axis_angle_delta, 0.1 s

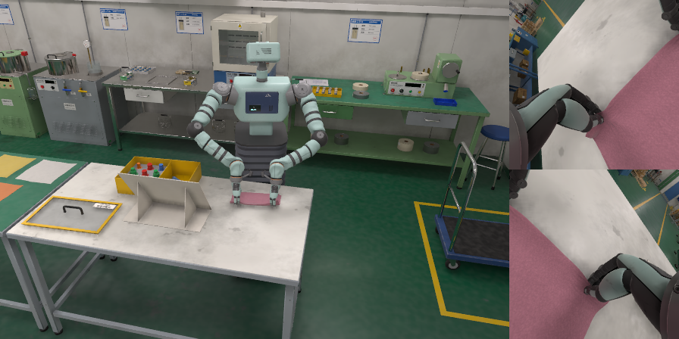R 429 -131 24, -26 3 -97, 96 -10 -26, 0, tips 12 34 104, 17 46 105, 3 47 105. L 449 57 24, -26 2 -97, -96 10 26, 0, tips 13 -36 103, 17 -46 105, 3 -44 104. Base. Camera 2168 -59 1232, -87 1 -50, 1 100 1

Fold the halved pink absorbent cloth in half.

right position: 0.7 -0.1 0.3; gripper: 0.9; thumb: 0.0 -0.9 0.1; index: 0.1 0.6 0.1; middle: 0.0 0.6 0.1
left position: 0.8 -0.1 0.4; rotation: -0.27 -0.93 0.27 0.1; gripper: 0.8; thumb: 0.0 0.9 0.1; index: 0.1 -0.6 0.0; middle: 0.0 -0.8 0.1
base: 0.0 0.0 0.0
